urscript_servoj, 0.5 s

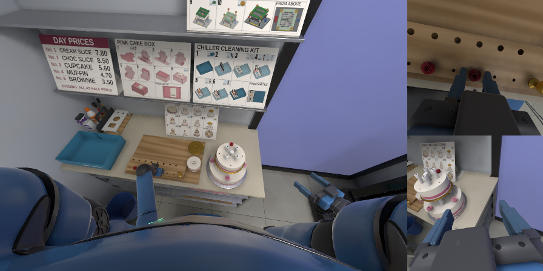R joints 78 -1 107 70 -111 -80, 331 -464 292, 81 42 -41, 46 -89 0, 94. L joints 24 -11 96 10 -68 -31, 412 322 53, 34 -3 -94, -9 -100 0, 35. Torso joints 845. Base. Camera 102 5 940, 58 4 -82, 7 -100 0
servoj([1.3691, -0.0091, 1.8733, 1.2254, -1.9302, -1.4040]) # right
rq_move(0) # right
servoj([0.4161, -0.1948, 1.6819, 0.1782, -1.1814, -0.5449]) # left
rq_move(160) # left
set_torso([0.845])
set_base([0.000, 0.000, 0.0000])

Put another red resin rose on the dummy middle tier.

servoj([0.4168, -0.1929, 1.6597, 0.1800, -1.1611, -0.5491]) # left
rq_move(255) # left
set_base([0.000, 0.000, -0.0002])
